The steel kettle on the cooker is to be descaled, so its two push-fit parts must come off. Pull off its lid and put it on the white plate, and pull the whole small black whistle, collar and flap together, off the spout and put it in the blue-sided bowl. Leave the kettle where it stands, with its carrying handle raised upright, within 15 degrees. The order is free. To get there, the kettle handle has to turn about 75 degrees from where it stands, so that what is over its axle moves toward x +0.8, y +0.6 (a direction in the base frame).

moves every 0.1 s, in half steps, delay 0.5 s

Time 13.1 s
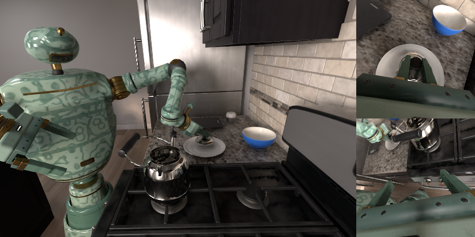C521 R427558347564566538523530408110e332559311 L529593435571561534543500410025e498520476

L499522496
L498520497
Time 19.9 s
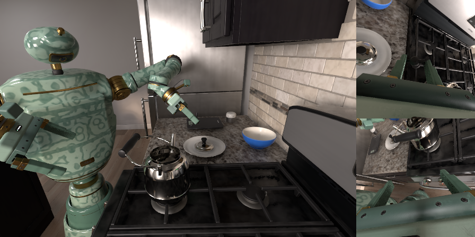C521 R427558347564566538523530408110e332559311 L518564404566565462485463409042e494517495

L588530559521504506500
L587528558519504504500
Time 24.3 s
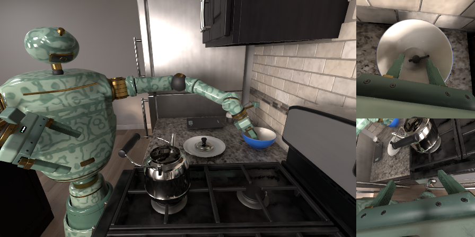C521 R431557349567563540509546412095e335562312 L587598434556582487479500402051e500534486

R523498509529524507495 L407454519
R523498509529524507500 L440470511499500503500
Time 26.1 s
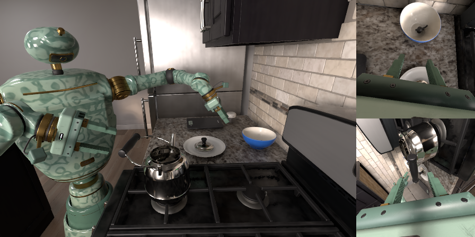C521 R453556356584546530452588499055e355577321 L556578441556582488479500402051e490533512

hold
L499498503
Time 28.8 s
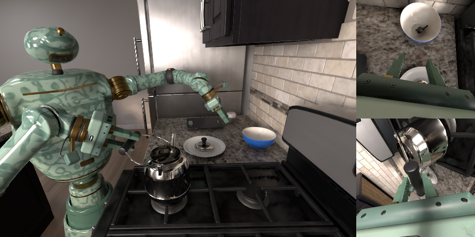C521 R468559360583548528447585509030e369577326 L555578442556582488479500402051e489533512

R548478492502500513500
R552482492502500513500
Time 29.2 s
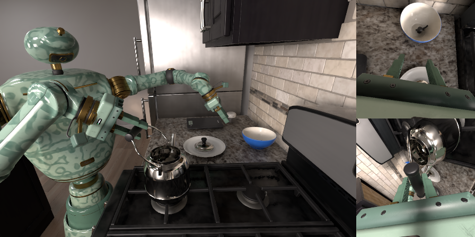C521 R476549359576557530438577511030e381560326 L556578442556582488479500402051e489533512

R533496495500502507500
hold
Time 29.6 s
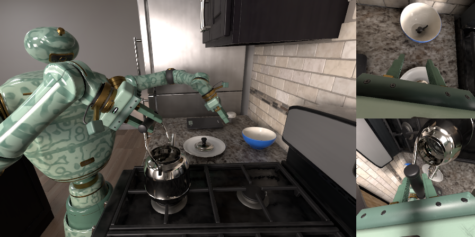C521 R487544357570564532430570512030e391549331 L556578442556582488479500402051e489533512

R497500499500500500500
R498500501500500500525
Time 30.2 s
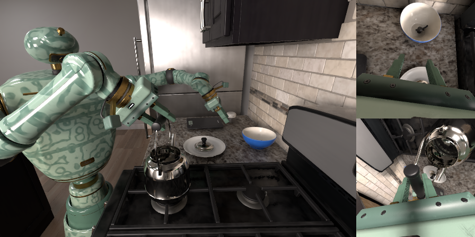C521 R492544356567567531427567513030e394545334 L556578442556582488479500402051e489533512

R482480491
R464462483
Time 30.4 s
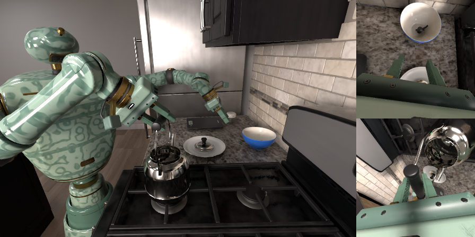C521 R492544356567567531427567513041e394545334 L556578442556582488479500402051e489533512

R451450477
R448446477
R448442477
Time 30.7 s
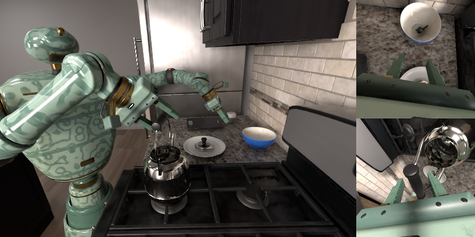C521 R492544356567567531427567513055e394545334 L556578442556582488479500402051e489533512

R447438475
R443432473
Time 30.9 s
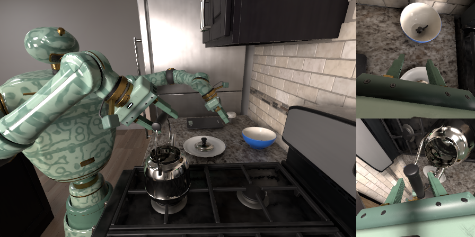C521 R491543355567567531427567513055e393544333 L556578442556582488479500402051e489533512

R443432473
R463456484
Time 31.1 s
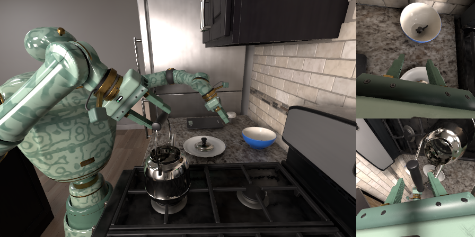C521 R485536352567567531427567513055e389541329 L556578442556582488479500402051e489533512

hold
hold
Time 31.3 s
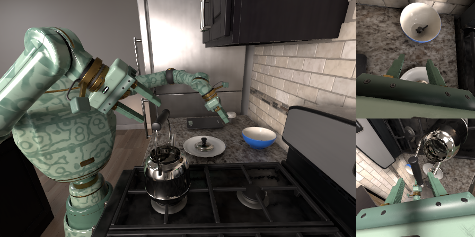C521 R481532350567567531427567513055e387539327 L556578442556582488479500402051e489533512

hold
hold
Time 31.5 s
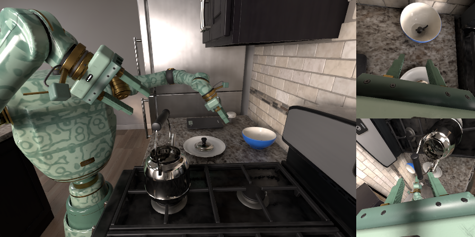C521 R475525348567567531427567513055e384535325 L556578442556582488479500402051e489533512

hold
hold
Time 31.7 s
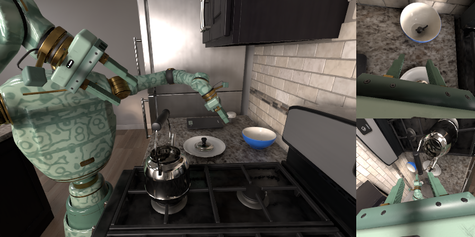C521 R470519346567567531427567513055e381532323 L555578442556582488479500402051e489533512

hold
hold
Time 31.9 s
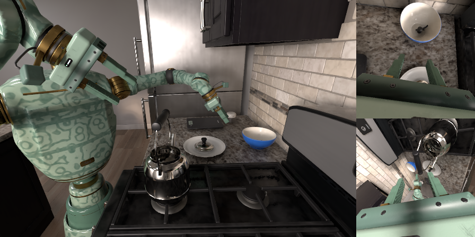C521 R470519346567567531427567513055e381532323 L556578442556582488479500402051e489533512

hold
hold
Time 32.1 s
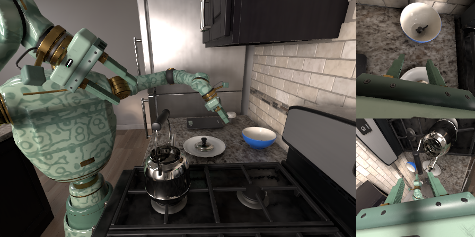C521 R470520346567567531427567513055e381532323 L556578442556582488479500402051e489533512

hold
hold
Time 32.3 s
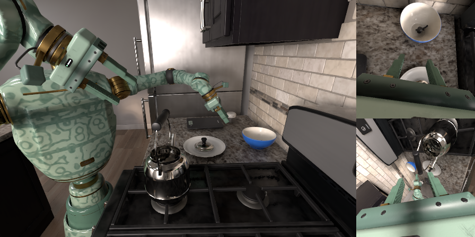C521 R471520346567567531427567513055e381532323 L556578442556582488479500402051e489533512

hold
hold
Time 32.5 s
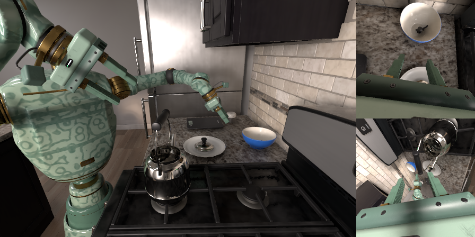C521 R471520346567567531427567513055e381532323 L556578442556582488479500402051e489533512

hold
hold
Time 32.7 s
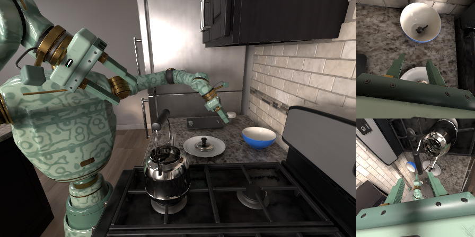C521 R471520346567567531427567513055e381532323 L556578442556582488479500402051e489533512

hold
hold
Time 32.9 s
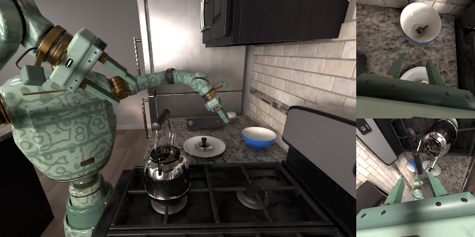C521 R471520346567567531427567513055e381532323 L556578442556582488479500402051e489533512

done
